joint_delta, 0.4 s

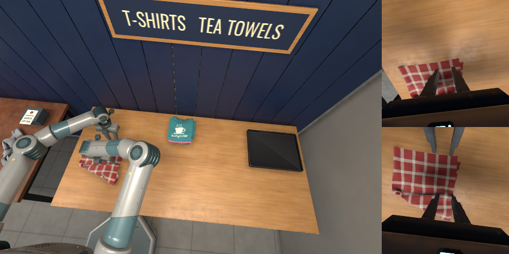R joints 105 14 -115 106 -86 65 -91, 552 -3 900, 7 1 -100, 0 -100 -1, 39. L joints 87 7 -93 57 -85 92 51, 700 26 880, -16 3 -99, 1 -100 -3, 41. Torso joints 682. Base. Camera 278 -496 1970, 47 2 -88, 10 -99 4

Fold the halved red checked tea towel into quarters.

R509603476543482488442500 L482449494437490485488500 B500500500
